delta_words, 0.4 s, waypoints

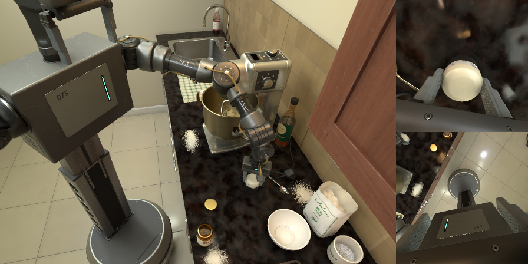R -227 232 499, 0 100 0, -56 0 -83, 110. L 234 883 614, 0 100 0, -95 0 31, 61. Camera 933, 0 70 72, 100 0 0

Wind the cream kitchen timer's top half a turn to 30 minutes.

R right 3 down 1 tipaway 0 L right 1 down 5 away 1 cw 52 close 12
